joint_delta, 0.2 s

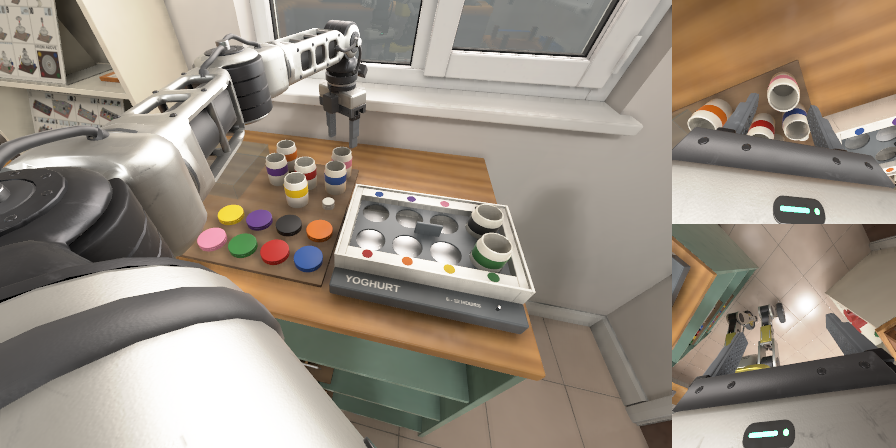R joints 149 70 -120 123 -60 102 -129, 310 -290 285, 0 0 -100, 0 -100 0, 110. L joints 89 47 -86 36 -92 89 -14, 553 502 123, 4 -1 -100, -4 -100 1, 68. Torso joints 394. Base. Head 46 45. Camera 97 58 450, 49 50 -71, 72 -70 0

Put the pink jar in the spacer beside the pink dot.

L486494500485500483491500 B500500500
